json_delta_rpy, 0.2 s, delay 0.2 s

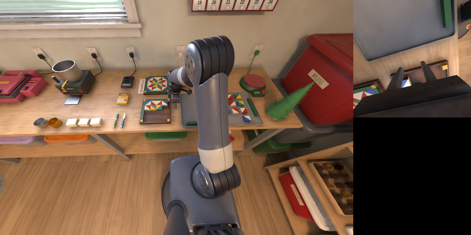R 514 135 68, 0 1 -100, -100 2 0, 48. Base. Camera 11 151 687, 54 -3 -84, -5 -100 0

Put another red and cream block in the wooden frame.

{"arm": {"position": {"x": -6.6, "y": -56.7, "z": -0.4}}}
